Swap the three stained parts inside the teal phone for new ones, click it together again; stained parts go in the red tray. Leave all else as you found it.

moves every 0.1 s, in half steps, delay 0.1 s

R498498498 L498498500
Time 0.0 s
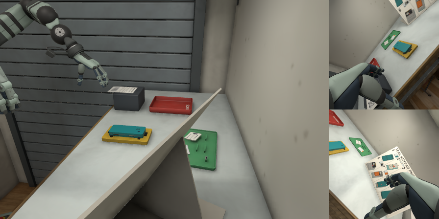C523 R421534334499600500599501485081t513490603i518589604m503590605r489590602e333469311 L425561447499600500401499514081t513510603i518411604m503411605r489410602e355494497

Lm500501500
R496500500 Li498500500m500516499r500509501
R496500500 Li497500500m500537488r500536496
Li496500500m501548468r502554473
Li497500500m502537463r502546457
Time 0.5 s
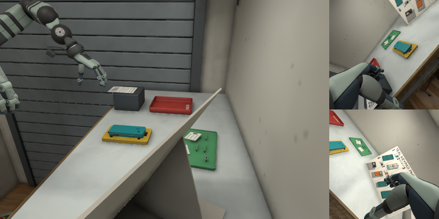C523 R421534334499600500599501485081t513490603i518589604m503590605r489590602e333469312 L425561447499600500401499514074t513510603i516411604m503436600r489432602e355494497

Li498500500m502518471r502523461
Lr501505479
Lm500502494r500501493
Lm500500496r500500496
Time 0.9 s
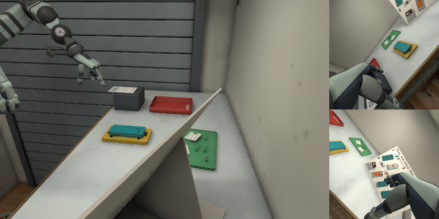C523 R421534334499600500599501485081t513490603i518589604m503590605r489590602e333469311 L425561447499600500401499514061t513510603i513411604m505464566r491467560e355494497

Rm500499500 Lr500499496
Ri498500500m500484499r500491501
Ri496500500m500463488r500464495
Ri496500500m501452468r502446473
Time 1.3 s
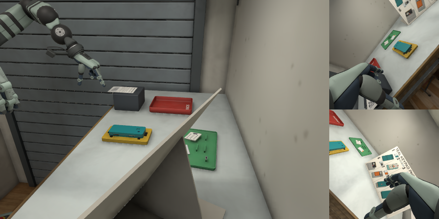C523 R421534334499600500599501485081t513490603i517589604m503581605r489585603e333469311 L425561447499600500401499514061t513511603i513411604m505463563r491466556e355494497

Ri497500500m502463463r502455456
Rm502482471r502478462
Rm501495487r501495479
Rm500498494
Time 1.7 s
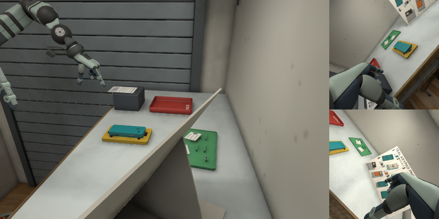C523 R421534334499600500599501485061t513490603i513589604m505538570r491534565e333469311 L425561447499600500401499514061t513511603i513411604m505463562r492466555e355494497

Rm500500496r500500495
B503502498
B509508493
B519516486
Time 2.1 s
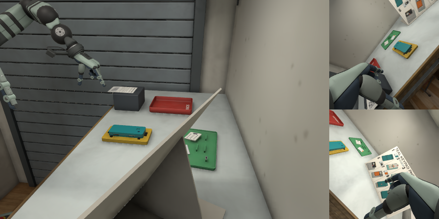C523 R421534333499600501599501485061t513489603i513589604m505537563r491534556e333469312 L426561446499600500401499515061t513511603i513411604m505463562r492466555e355494497

B529523479
B537530474
B544535469
B549539466
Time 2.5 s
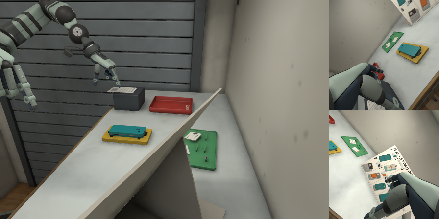C523 R429534333499600501598501480061t513489603i513589604m505537563r491534556e341469317 L440561446499600500402499520061t513511603i513411604m505463562r492466555e373494500

B552540463
L496498498 B552541463
B551540464
B548538466
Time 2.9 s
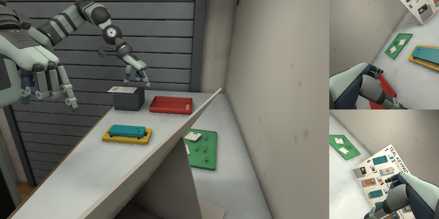C523 R447534333499600500595501469061t513489603i513589604m505537563r491534556e357469325 L469561444499600500405499530061t513511603i513411604m505463562r492466555e408494504

B542533470
B535528475
B527522480
B517514487
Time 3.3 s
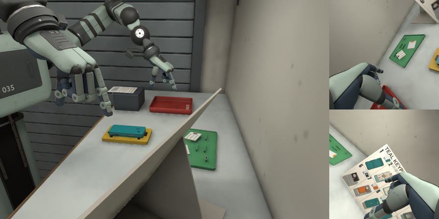C523 R463535331499600501592501460061t513489603i513589604m505537563r491534556e370469331 L496561439499600500408499539061t513511603i513411604m505463562r492466555e437494505

B507506494
hold
hold
hold
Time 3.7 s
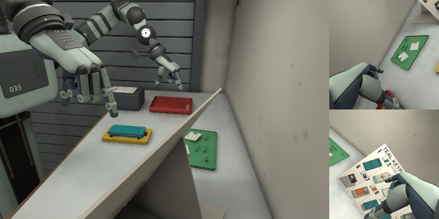C523 R464534330499600501591501459061t513489603i513589604m505537563r491534556e373468332 L499561437499600500409499541061t513511603i513411604m505463562r492466555e445494505

hold
hold
hold
hold
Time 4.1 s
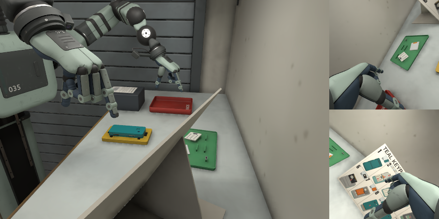C523 R465535330499600501591501459061t513489603i513589604m505537563r491534556e374469332 L499561437499600500409499541061t513511603i513411604m505463562r492466555e445494505

hold
hold
hold
E503506
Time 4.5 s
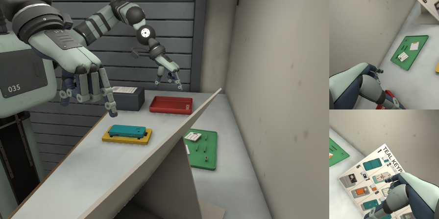C523 R464534330499600501591501459061t513489603i513589604m505537563r491534556e374469332 L499561437499600500409499541061t513511603i513411604m505463562r492466555e445494505

E513523
E523543
E527550
E520538
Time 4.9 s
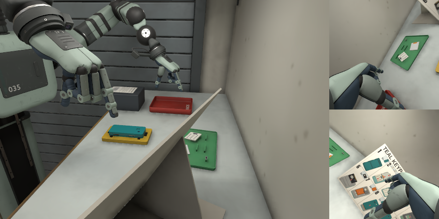C523 R464534330499600501591501459061t513489603i513589604m505537563r491534556e374469332 L499561437499600500409499541061t513511603i513411604m505463562r492466555e445494505

hold
hold
hold
hold
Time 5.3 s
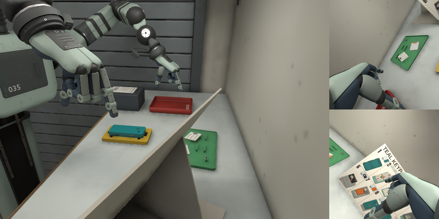C523 R464534330499600501591501459061t513489603i513589604m505537563r491534556e374469332 L499561437499600500409499541061t513511603i513411604m505463562r492466555e445494505

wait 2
R494502505498496498500t500502500i500499500 L494498497500506500500t500498501i500502501
R493506513496490496500t500505501i500496501 L489498491500512500500t500495501i500505501
R490510521491480495500t500508501i500492501 L482500484500520500500t500492501i500508500
R487514526489474493500t500508501i500491501 L478500478500528500500t500490497i500510495
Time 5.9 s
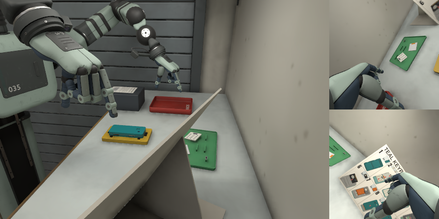C523 R464535331500600499592499462058t513492604i513587604m505537563r491534556e373468332 L498561436499600500410499545058t513509604i513413605m505463562r492466555e445495505

R485518530487470489500t500507500 L475500475500534498500t500490493i500509492
R486520534485470490500t500505500i500494500 L475500475500536498500t500493494i499504494
R486520536485468490500t500501500i500498500 L473502475500536500500i499503494
R486520536485466490500t500509501i500489501m500500499r500500499 L473502473500536500500i500502496
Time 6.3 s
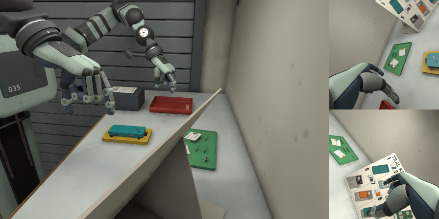C523 R462539337508599490598490482044t513500604i513578605m505537563r491534556e369468330 L494561431500600501423500564035t517492603i513425598m505463562r492466555e445496507

R484520534485466490500t500502500i500499500m500500499r501500500 L473500471500538500500t498505492i500502497
R484520534485468492500m500499500r501500500 L473500471500538500500t499503491
R484520534485468492500m500500501r500500501 L473500473498536500500t500499494
R486520534487468489500 L473502475498536500500t500497500i500504500m500500499
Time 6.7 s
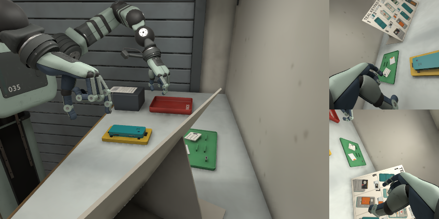C523 R459543344518597482598483508038t513504605i513574606m505537562r492534555e367469328 L489562426500600501443499582037t513495598i513427595m505463562r492466555e446497506

R486522534487466489500 L475500475500536500500t500500498i500501500m499500500
R484522534485466490500 L475500473500538500500t500500498i500499500m499500500
R484520534485468492500 L473502471500538500500i500498500m500500501
R486520534485468492500 L473504473500536500500m501500500
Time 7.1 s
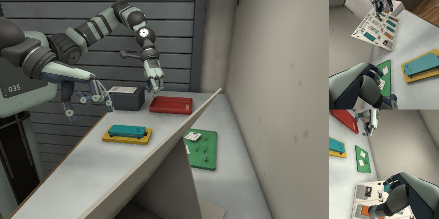C523 R457547351530593478592478533040t513503604i513575605m505537563r492534556e367471325 L484562420500600500467500594035t513494595i513429595m505463562r492466555e447497504

R486520534485466490500 L475506477500536500500
R484522534485466490500 L477508476498536500500
R484522534487468491500 L477510476498538500500e520506478
R486520534487468491500 L475514477500536500500
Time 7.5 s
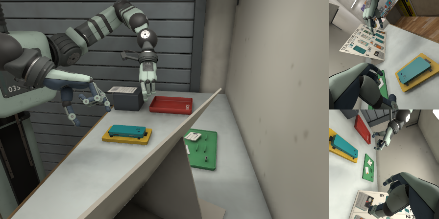C523 R455552359542587476579477556040t513503604i513575605m505537563r492534556e368474321 L479564415500600500493500600036t513494594i513428595m506463562r492466555e450496500

R486520534485466490500 L468532469500526500500
R484522534485466490500 L461550460500514500500
R483522532485466490500e517534472 L464562462
R485522532485466490500e519534474 L471560471
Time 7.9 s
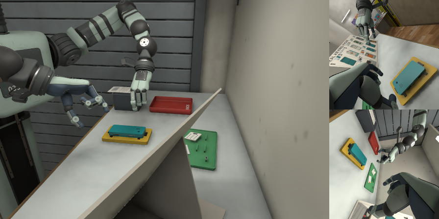C523 R453556365552582478564478574040t513503604i513575605m505537563r492534556e371479317 L474569409500600500512500599036t513494594i513428595m506463562r492466555e455497493

R488520534485466490500e522530480 L480546482
R488520536485468490500e522528483 L487530489
R488522536485468490500e525528487 L494514497
R488524538485468492500
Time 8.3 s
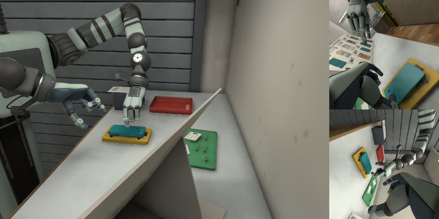C523 R450560372563576484543483589040t513503604i513575605m505537563r492534556e375485312 L469580403500600500513500599036t513494594i513428595m506463562r492466555e459500488

R488532552487474491500
R485544568487480491500
R487552582487486493500
R489554588489488493500
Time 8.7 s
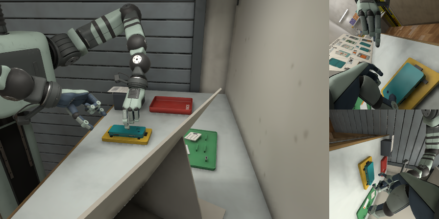C523 R448566382571570490523491597040t513503604i513575605m505537563r492534556e386489315 L468581403500600500513500599036t513494594i513428595m506463562r492466555e459501488

R491550581491492493500
R491544567491492495500
R493530547493494495500
R495518529
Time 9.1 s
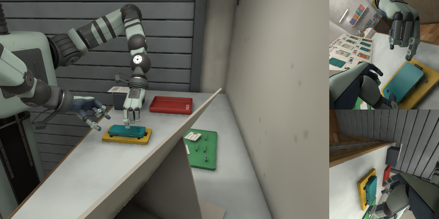C523 R447577399575566490515498599040t513503604i513575605m505537563r492534556e405494330 L469581403500600500513500599036t513494594i513428595m506463562r492466555e459501488

R496508515
hold
hold
hold
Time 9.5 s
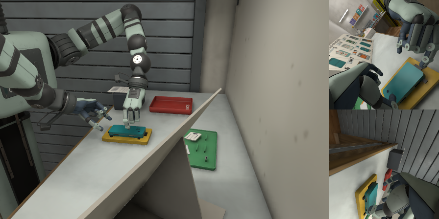C523 R446581405576564490513500599040t513503604i513575605m505537563r492534556e410496334 L469581403500600500513500599036t513494594i513428595m506463562r492466555e459501488

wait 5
R496498498 L496498498
hold
hold
R498498498
hold
R500500500 L496500500
R507504505 L492510503
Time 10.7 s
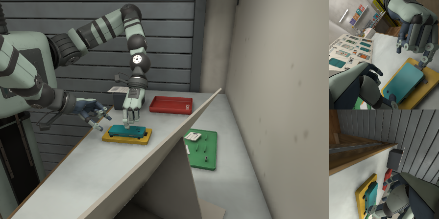C523 R446580404576564490513500599040t513503604i513575605m505537563r492534556e409496334 L468581403500600500513500599036t513494594i513428595m506463562r492466555e459501488

R517510510 L489522507
R528516513500502500500 L487532511
R532520513 L487534511
R527522507500502500500 L491530509
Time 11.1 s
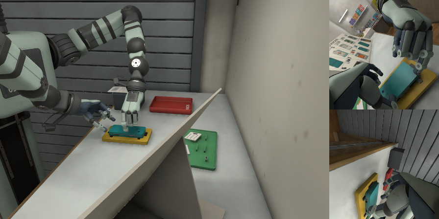C523 R450583406576564490514500599040t513503604i513575605m505537563r492534556e412498336 L467585404500600500513500599036t513494594i513428595m506463562r492466555e460503489

R522520502 L494520503t500498499i500502498
R512516497 L496510498t500495497i500505497
R504512498
R500506498 Lt500495498i500504499
